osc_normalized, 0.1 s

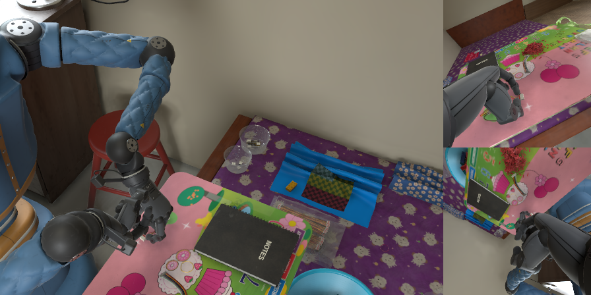R 605 20 497, 5 100 -4, -8 -3 -100, 5, tips 17 31 108, 25 61 109, 6 44 75, -13 40 67. L 556 67 279, -3 -30 -95, -100 3 2, 0, tips 17 -33 107, 25 -55 109, 6 -44 63, -13 -42 57. Camera 962 -453 1254, -28 64 -72, 90 43 4

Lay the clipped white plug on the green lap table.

[0.000, 0.000, 0.000, 0.000, 0.000, 0.000, 0.91, 0.000, 0.000, 0.000, 0.000, 0.000, 0.000, 0.000, 0.000, 0.000, 0.000, 0.000, 0.000, -0.003, -0.014, -0.036, 0.000, 0.000, 0.000, 1.00, 0.000, 0.000, 0.000, 0.000, 0.000, 0.000, 0.000, 0.000, 0.000, 0.000, 0.000, 0.000]
